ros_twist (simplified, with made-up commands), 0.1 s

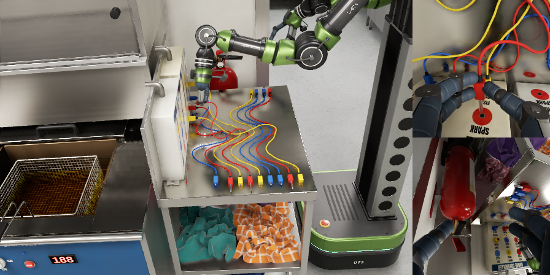R 346 -208 142, 62 29 -73, -42 91 0, 71, tips 0 -45 145, 12 44 147, -12 44 147. L 666 175 115, 11 -19 -98, 15 97 -17, 6, tips 0 10 143, 12 -12 146, -12 -14 146. Base. Camera 580 1410 878, 6 -80 -60, -100 0 -9

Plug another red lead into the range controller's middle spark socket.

right_twist: {linear: {x: 0.000, y: 0.000, z: 0.000}, angular: {x: 0.00, y: 0.00, z: 0.00}}
right_gripper: {position: 0.072}
right_thumb: {thumb_x: 0.000, thumb_y: 0.000, thumb_z: 0.000}
right_index: {index_x: 0.000, index_y: 0.000, index_z: 0.000}
right_middle: {middle_x: 0.000, middle_y: 0.000, middle_z: 0.000}
left_twist: {linear: {x: 0.026, y: -0.004, z: -0.006}, angular: {x: 0.07, y: -0.05, z: 0.00}}
left_gripper: {position: 0.000}
left_thumb: {thumb_x: 0.000, thumb_y: 0.000, thumb_z: 0.000}
left_index: {index_x: 0.000, index_y: 0.000, index_z: 0.000}
left_middle: {middle_x: 0.000, middle_y: 0.000, middle_z: 0.000}
cmd_vel: {linear: {x: 0.000, y: 0.000}, angular: {z: 0.00}}
